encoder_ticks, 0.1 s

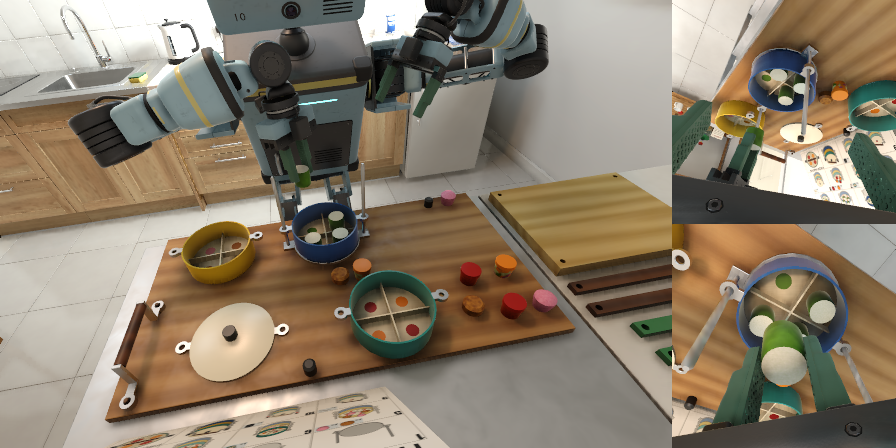R joints 127 23 -74 117 -80 98 -127, 392 -34 1061, 12 11 -99, -69 73 -1, 32. L joints 134 70 -60 136 124 -83 9, 323 196 1150, 21 -50 -84, 92 40 0, 110. Torso joints 393. Base. Camera 973 -30 1410, -75 8 -66, 16 98 -7
3498,2306,1212,3381,1133,3167,603,32,3578,2847,1362,3596,3461,1107,2154,110,393,0,0,2048

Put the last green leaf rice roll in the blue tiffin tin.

3459,2315,1172,3422,1081,3131,622,31,3582,2845,1365,3593,3464,1104,2156,110,392,0,0,2048
